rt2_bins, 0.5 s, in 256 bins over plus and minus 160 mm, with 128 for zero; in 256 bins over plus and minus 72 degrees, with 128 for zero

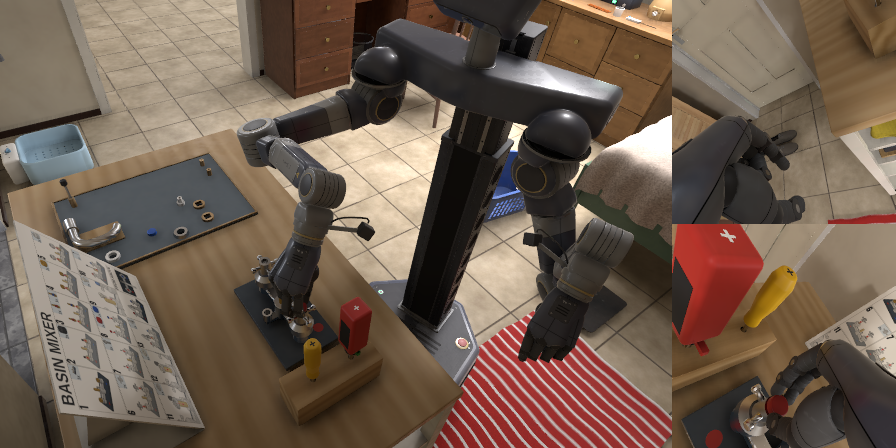R 556 -33 968, -1 0 -100, 97 24 -1, 14, tips 15 32 124, 23 61 125, 6 61 125, -10 43 56, -22 42 51. L 346 350 956, 0 0 -100, -100 0 0, 18, tips 15 -24 125, 15 -69 125, 6 -44 74, -10 -40 66, -22 -39 59. Base. Camera 937 320 1693, -58 -43 -70, -62 78 4

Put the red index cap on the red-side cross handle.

0 128 128 127 128 128 128 194 127 115 131 129 138 130 128 137 130 128 128 128 128 128 128 128 128 128 128 128 128 209 128 128 128 128 128 128 128 128 128 128 128 128 128 128 128 128 128 128
